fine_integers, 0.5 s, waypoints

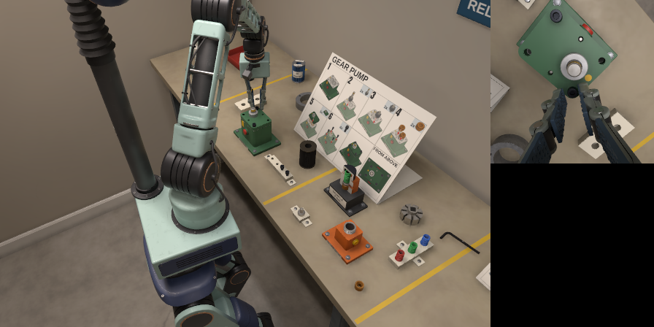R 352 394 980, 0 0 -100, -91 41 0, 20. Base. Camera -48 -648 1805, 22 67 -71, 93 -37 -6
35247,39412,98046,-16993,26392,-4,1951,0,0,0

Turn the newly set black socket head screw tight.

35097,39281,97943,-20042,24170,15,0,-21,5,-1
